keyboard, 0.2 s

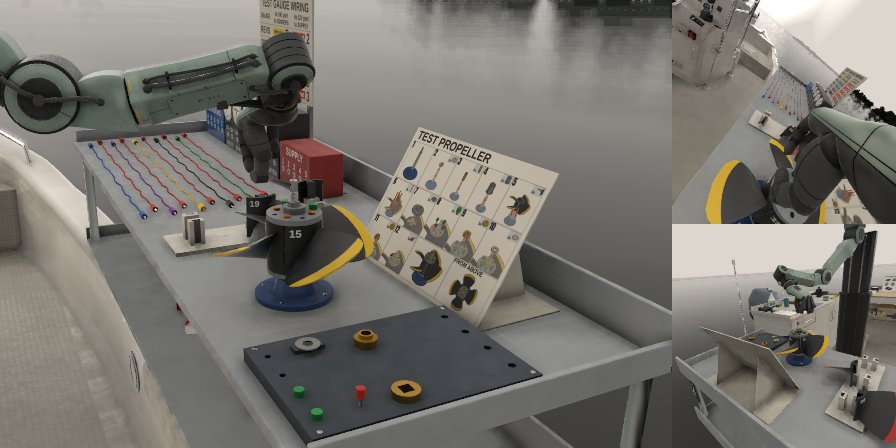R -138 345 1230, -5 99 12, -32 -12 94, 12, tips 22 35 129, 23 78 130, 8 53 90, -13 48 79. Base. Camera 1466, 0 33 94, 100 -1 0

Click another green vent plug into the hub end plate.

> d6 f11 s23 e6
